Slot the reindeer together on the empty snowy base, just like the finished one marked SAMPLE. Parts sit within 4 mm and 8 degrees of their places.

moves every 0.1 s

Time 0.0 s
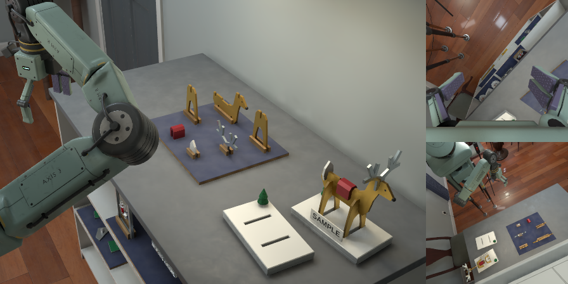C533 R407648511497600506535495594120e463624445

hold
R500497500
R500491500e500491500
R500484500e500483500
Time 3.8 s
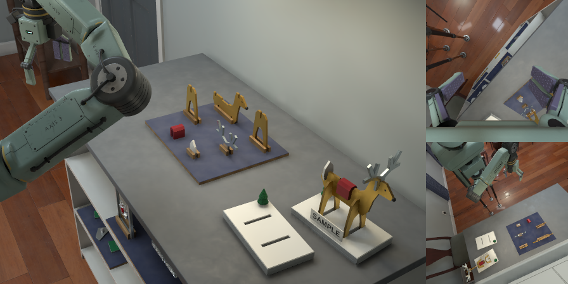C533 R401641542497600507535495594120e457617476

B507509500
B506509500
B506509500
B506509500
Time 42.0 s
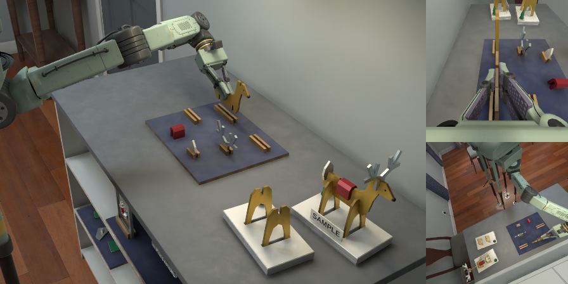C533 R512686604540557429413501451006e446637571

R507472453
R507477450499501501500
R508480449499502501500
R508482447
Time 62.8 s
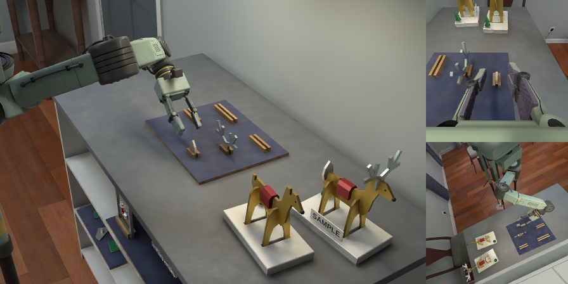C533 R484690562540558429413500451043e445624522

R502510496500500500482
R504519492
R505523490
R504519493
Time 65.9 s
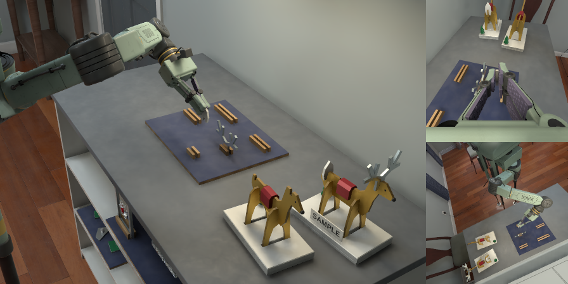C533 R494673560556557440428500431005e438618511

R503498500500498500500e503509494
R502499500e502507496
hold
hold
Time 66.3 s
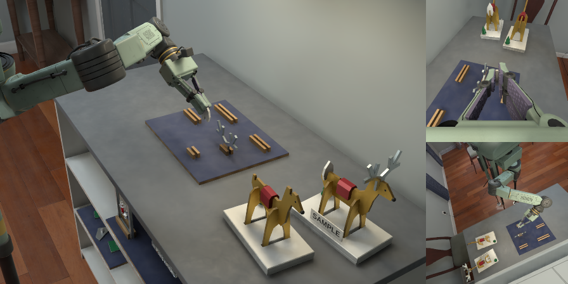C533 R494673560557557441428500430005e439621509

hold
Re502505498
Re505512496
hold
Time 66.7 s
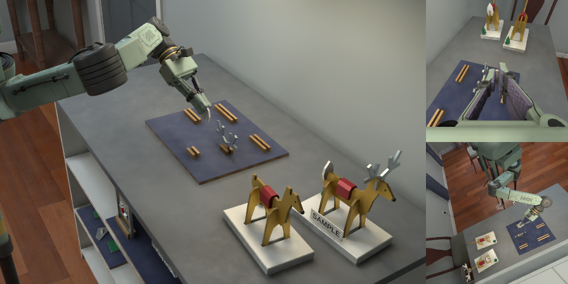C533 R494673560557558441428500430005e440623509

Re503507498
hold
hold
hold
B500500494
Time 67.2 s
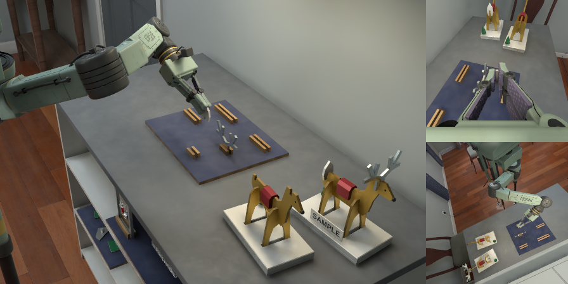C533 R494673560557557441428500430005e441625508

B500500480
B500500463
B500500448
B500500438
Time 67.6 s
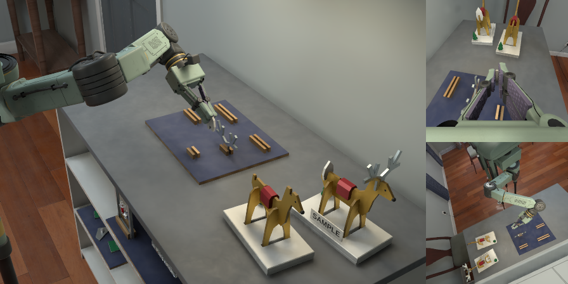C533 R499673544551557436422500437005e441625498

B500500434
B500500436
B500500445
B500500458
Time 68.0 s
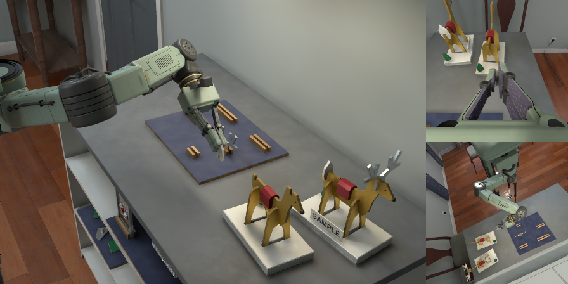C533 R504673511539558428412500453005e439625476

B500500476
hold
hold
hold
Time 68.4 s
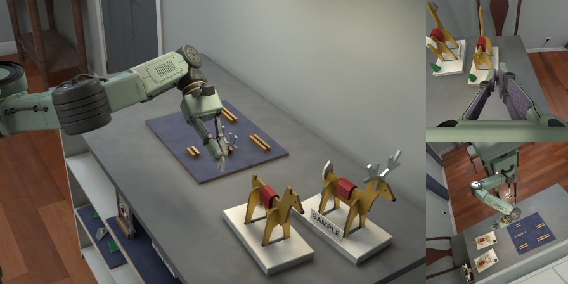C533 R504673504536557426410500456005e438625472

hold
hold
R501496500500496500500
R501492500500492500500
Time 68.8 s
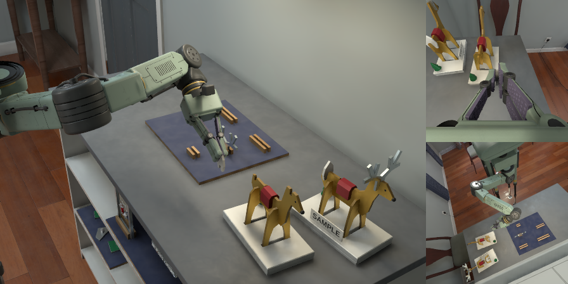C533 R505672504537557427411500455005e437625471

R503488498500487500500
R505486496500483500500e479500479
R507486494500481500500e477508474
R508488493500480500500e475512473
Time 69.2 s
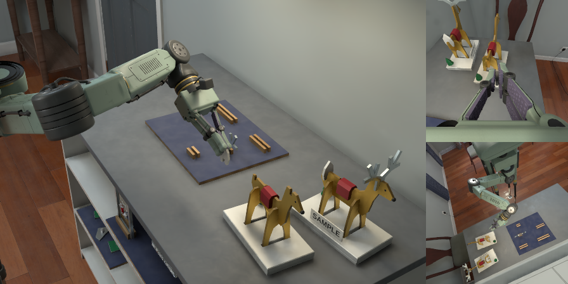C533 R506667503552558437423500436005e429625463

R509490493500481500500
R510491493500481500500
R510492493500480499500
R510493492500480499500
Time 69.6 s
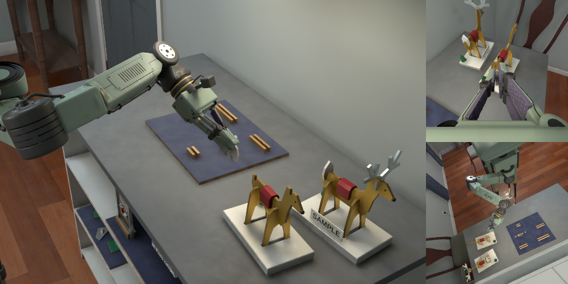C533 R510663500567558454444499417005e418628454

R510493492500480500500
R510495492500480500500
R510496492501481500500
R510496491501480500500
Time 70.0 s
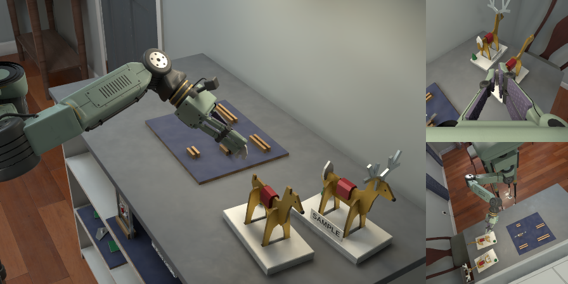C533 R515661497578558474469499405005e407634446

R510497492500480500500
R510498491500480499500
R509499492500480499500
R509499492500480500500
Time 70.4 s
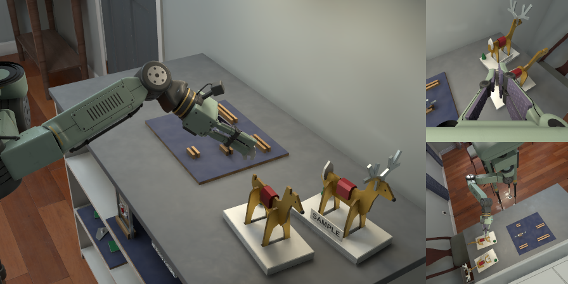C533 R519660493582557497497499400005e399643441

R508500494500481500500
R508502494500481500500
R507504494500481500500
R505504495500482500500
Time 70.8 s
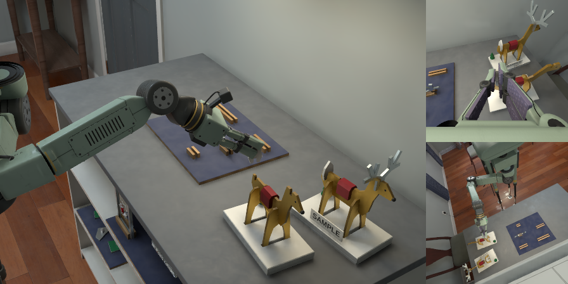C533 R522660491579558520525500403005e396650439

R503504497500485500500
R502504499500488500500
R501504500500492500500
R501503500500495500500
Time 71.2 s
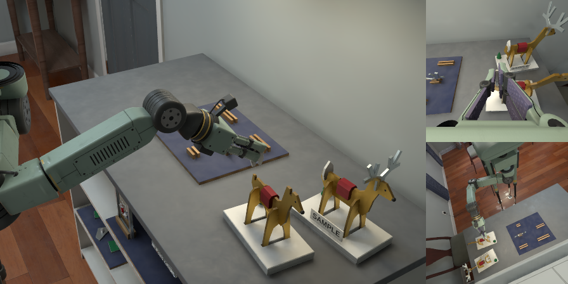C533 R523662490575557534541500409005e398657439

hold
R500500500500499500500
hold
hold
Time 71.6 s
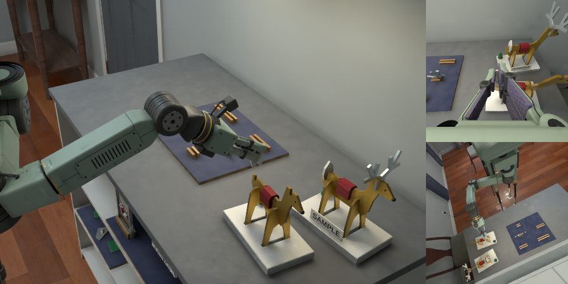C533 R523662490574557536544500410005e398658439

R500510499
R500519498
R501521498
R500517500
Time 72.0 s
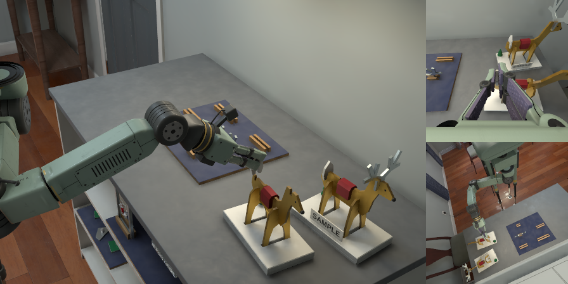C533 R523668489574557536544500410005e397661438

R500514501
R500513500
R500512500
R500511500
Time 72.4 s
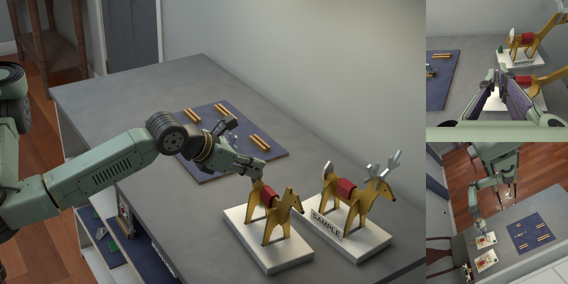C533 R523673490574557536544500410005e397664438

R500508500
R500505500
hold
hold
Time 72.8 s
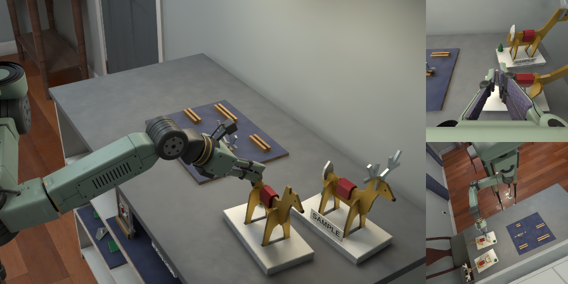C533 R523675490574557536544500410005e396666438

hold
R500501500500500500536
hold
hold
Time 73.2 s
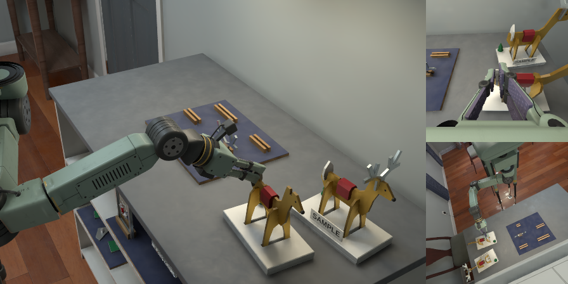C533 R523676490574557536544500410011e396666438

R500500500
hold
hold
hold
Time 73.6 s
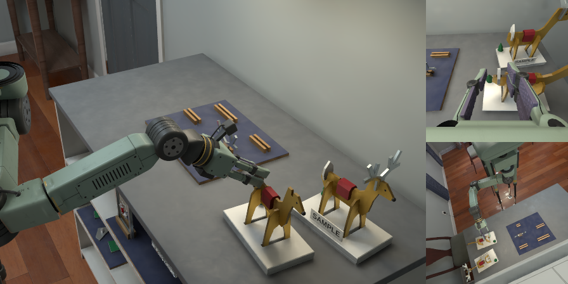C533 R523676490574557536544500410042e396666438

hold
R498495499
R495486498
R492478496
